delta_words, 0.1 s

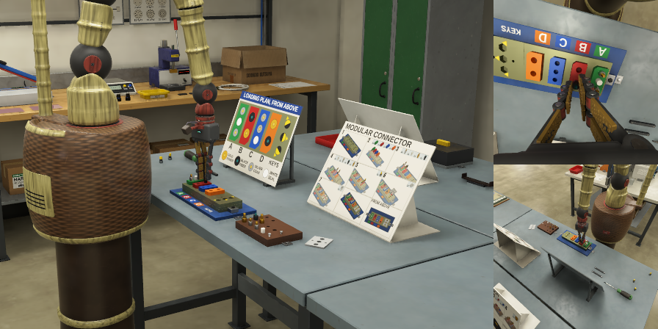R -139 642 2269, -1 100 0, -71 0 70, 12. Base. Camera 725, 0 26 97, 100 0 0

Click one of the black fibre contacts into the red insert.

R down 5 near 1 tipaway 0 close 6
